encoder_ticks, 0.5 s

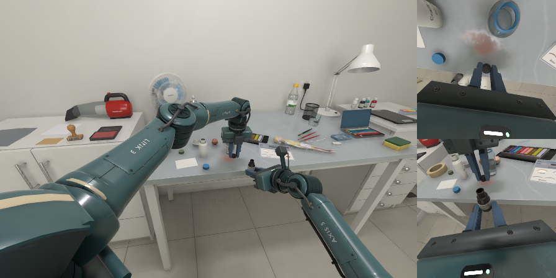R joints 51 -10 -48 59 -128 40 -23, 592 218 51, 42 80 -43, 88 -47 0, 24. L joints 95 22 -116 30 -69 80 48, 650 326 50, 4 4 -100, 66 -75 0, 18. Torso joints 252. Camera 102 54 456, 70 52 -48, 59 -80 0
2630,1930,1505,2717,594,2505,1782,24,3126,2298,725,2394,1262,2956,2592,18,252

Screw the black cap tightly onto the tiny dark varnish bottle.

2630,1930,1505,2719,593,2506,1784,0,3283,2310,675,2584,1307,3041,3321,0,251
